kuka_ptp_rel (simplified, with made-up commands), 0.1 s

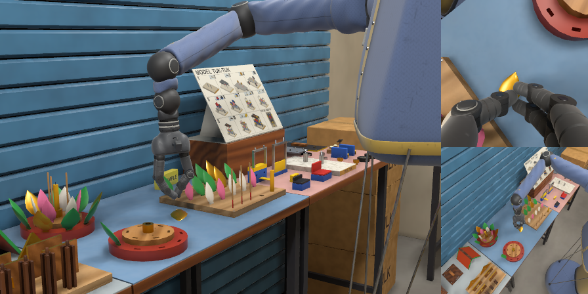R joints 89 43 -109 109 -71 -2 128, 669 -225 63, -7 4 -100, 89 45 -5, 0, tips 0 -7 176, 15 7 178, -15 7 178. Torso joints 813. Base. Camera 274 1370 503, 16 -97 -19, -99 -16 -1

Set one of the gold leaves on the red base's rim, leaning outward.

PTP_REL {A1 -0.74, A2 0.56, A3 0.16, A4 -0.16, A5 0.36, A6 -0.40, A7 2.26}
